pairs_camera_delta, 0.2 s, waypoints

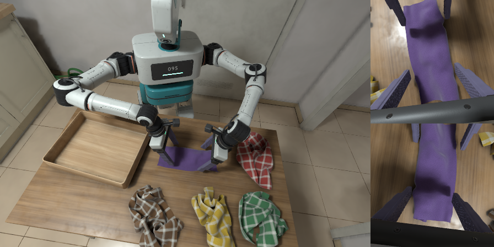R -54 129 845, 30 61 74, -16 79 -59, 93. L 78 152 839, -41 49 77, 16 -79 59, 102. Base. Camera 800, 6 -59 -80

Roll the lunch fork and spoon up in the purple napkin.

R: position x=-19 y=-5 z=-23 rotation rx=+1.0 ry=-4.3 rz=+3.3 grip=-27 | L: position x=+21 y=+5 z=-27 rotation rx=-0.8 ry=+4.0 rz=-3.5 grip=-26 | base forward=+0 left=+0 turn_left=+0.0
